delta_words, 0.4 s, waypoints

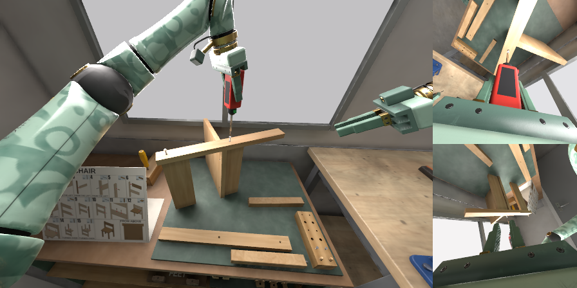R 309 181 306, -71 63 30, -46 -11 -88, 20. L 53 140 442, 26 96 11, -43 1 90, 42. Base. Head 16 37. Camera 649, 0 60 80, 100 0 0

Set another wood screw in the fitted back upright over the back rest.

R right 0 L left 1 down 3 tipaway 0 close 10 B500500500
